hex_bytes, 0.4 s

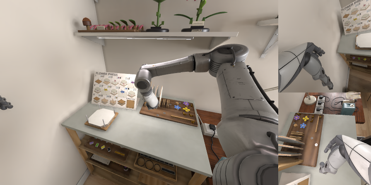R 61 395 530, -23 75 63, 72 56 -41, 23, tips 15 23 128, 17 79 130, 6 47 77, -11 43 68. L -513 253 263, 0 100 0, 45 0 -89, 104, tips 9 10 133, 25 -112 135, 6 -113 135, -11 -113 131. Base. Head -27 30. Camera 558, 0 51 86, 100 0 0

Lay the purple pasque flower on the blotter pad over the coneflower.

BB5B368CC6C36EF57AA0D7F57598037F489880780080282F80080182F8058017FE800800800000800800800800800800800800800800800800800800800800800
